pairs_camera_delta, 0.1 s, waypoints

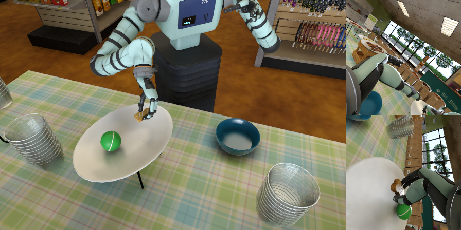R -94 -7 717, -35 84 42, 58 55 -60, 30, tips 13 17 104, 18 59 105, 3 60 105. L 215 -332 711, -73 53 -42, -67 -46 58, 81, tips 13 10 103, 18 -89 104, 3 -89 105. Camera 723, -3 -70 -71

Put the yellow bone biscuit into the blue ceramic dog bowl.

R: position x=+90 y=-2 z=+12 rotation rx=-0.3 ry=-9.4 rz=-9.2 grip=-15 thumb thumb_x=+1 thumb_y=+10 thumb_z=-2 index index_x=+0 index_y=-7 index_z=-1 middle middle_x=+0 middle_y=-3 middle_z=-1 | L: position x=+0 y=+0 z=+0 rotation rx=+0.0 ry=+0.0 rz=+0.1
